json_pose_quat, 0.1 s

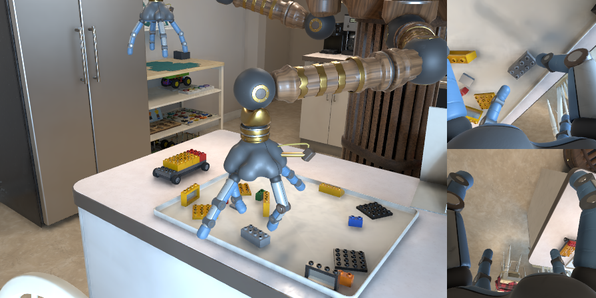R 751 -350 1233, 0 0 -100, 0 100 0, 195, tips 0 -110 179, 109 0 179, 0 109 179, -109 0 179. L 760 577 985, -6 -2 -100, -31 95 0, 74, tips 0 47 179, 146 0 158, 0 -47 179, -146 0 157. Base. Camera 1128 1309 1439, -35 -87 -35, -93 37 1
{"right": {"position": [0.751, -0.350, 1.233], "rotation": [0.001, 0.000, -1.000, 0.001], "gripper": 0.195, "thumb": [0.000, -0.110, 0.179], "index": [0.109, 0.000, 0.179], "middle": [0.000, 0.109, 0.179], "ring": [-0.109, 0.000, 0.179]}, "left": {"position": [0.760, 0.577, 0.985], "rotation": [0.031, 0.155, -0.987, 0.003], "gripper": 0.074, "thumb": [0.000, 0.047, 0.179], "index": [0.146, 0.000, 0.158], "middle": [0.000, -0.047, 0.179], "ring": [-0.146, 0.000, 0.157]}, "base": [0.000, 0.000, 0.000]}

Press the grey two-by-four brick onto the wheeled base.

{"right": {"position": [0.752, -0.349, 1.233], "rotation": [0.002, 0.000, -1.000, 0.000]}, "left": {"position": [0.759, 0.576, 0.964], "index": [0.145, 0.000, 0.158]}}
